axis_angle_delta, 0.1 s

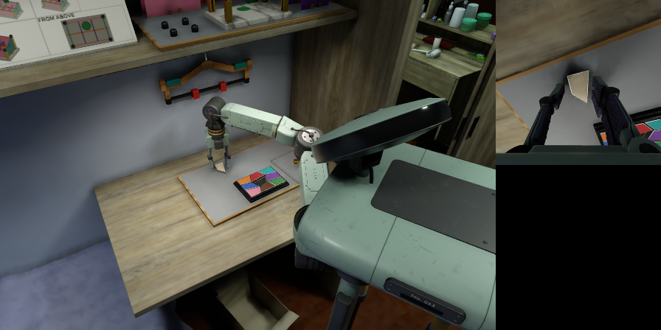R 756 -268 45, 0 0 -100, -70 -71 0, 48. Base. Camera 41 593 943, 43 -64 -63, -84 -54 -2

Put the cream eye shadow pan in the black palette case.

position: 0.0 0.0 -0.8; rotation: -0.89 -0.30 0.34 0.6; gripper: 3.2
base: 0.0 0.0 0.0
